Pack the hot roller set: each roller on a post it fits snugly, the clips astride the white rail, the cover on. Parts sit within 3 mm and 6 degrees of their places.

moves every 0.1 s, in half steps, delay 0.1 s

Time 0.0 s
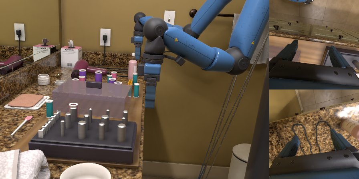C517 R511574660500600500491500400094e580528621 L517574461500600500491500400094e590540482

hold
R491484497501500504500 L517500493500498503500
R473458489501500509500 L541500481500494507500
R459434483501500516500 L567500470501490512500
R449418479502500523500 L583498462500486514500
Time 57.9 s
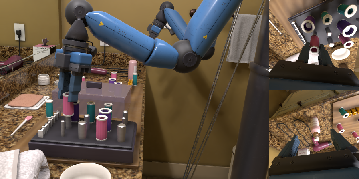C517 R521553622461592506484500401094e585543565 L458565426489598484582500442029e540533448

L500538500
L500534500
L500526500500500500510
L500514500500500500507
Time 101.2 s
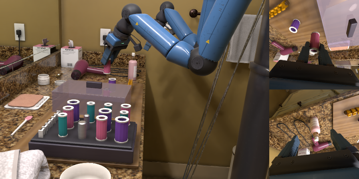C517 R521553622461592506484500401094e585543565 L474556521458586528445501417029e560539467

L494494390498474501500
L494494390497474500500
L494494390499474498500
L492494391500474500500
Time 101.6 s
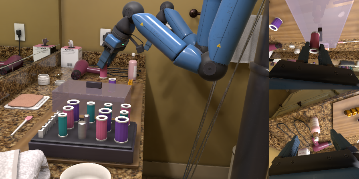C517 R521553622461592506484500401094e585543565 L473555497454587520462501408029e566541460

L492492391498474501500
L494492390498476501500
L495492391500476500500
L497494390499476498500
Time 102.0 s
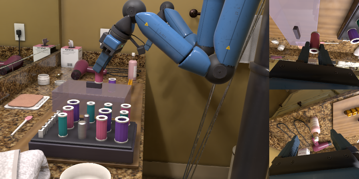C517 R521553622461592506484500401094e585543565 L472553473451586511479501402029e569542456

L495494391499478498500
L495494391498480501500
L494494390498480501500
L495498391500480500500
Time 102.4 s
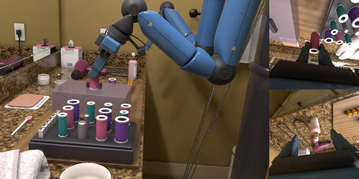C517 R521553622461592506484500401094e585543565 L471552449450586503495500400029e569542453

L495506391500482500500
L495516399497484500500
L496528425497488500500
L498536455500492500500
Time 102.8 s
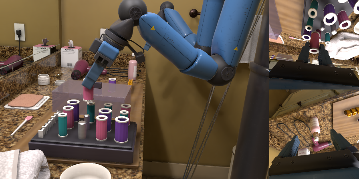C517 R521553622461592506484500401094e585543565 L470555428450587497507500400029e567542450

L499526481
L499508496498498501500
hold
hold
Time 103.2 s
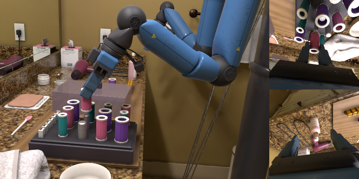C517 R521553622461592506484500401094e585543565 L470558426450586496509500400029e568542450

hold
hold
L501512502500500497500
L503526500499500496500
L503532500
